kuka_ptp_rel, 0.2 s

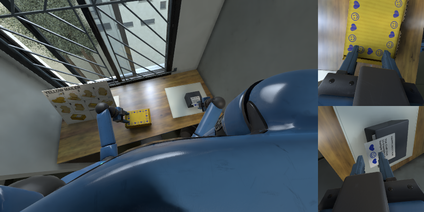R joints 49 -12 119 17 -89 -130, 354 -434 119, 42 -4 -91, 90 -11 42, 34. L joints 0 3 96 25 -102 -95, 441 121 76, -6 -42 -91, -99 16 -1, 55. Torso joints 709. Base. Camera 88 -20 865, 43 -14 -89, -31 -95 0

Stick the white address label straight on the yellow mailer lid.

R: PTP_REL {A1 0.28, A2 0.08, A3 -0.09, A4 0.11, A5 0.07, A6 -1.11}
L: GRIP(55.5)
